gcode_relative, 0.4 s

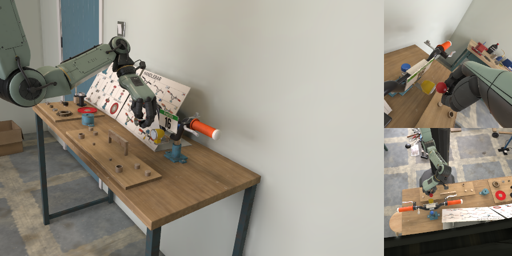R 456 229 171, 5 3 -100, 60 -80 0, 10, tips 19 41 148, 31 68 150, 9 71 149, -13 52 67. Base. Camera 450 -727 498, 17 93 -33, 98 -15 11

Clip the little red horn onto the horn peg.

G91 G1 X72.0 Y-0.1 Z50.8 A-0.2 B-0.3 C0.9 S0.0
